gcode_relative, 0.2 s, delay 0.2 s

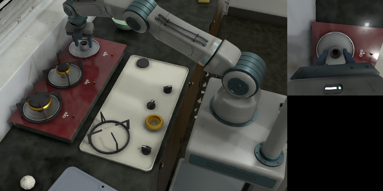R 750 -208 92, 3 -17 -98, -98 -19 0, 53. Camera 100 828 1067, 22 -64 -74, -94 -34 1

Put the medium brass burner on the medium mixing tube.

G91 G1 X-17.6 Y10.6 Z16.6 A0.0 B0.0 C-0.5 S52.8
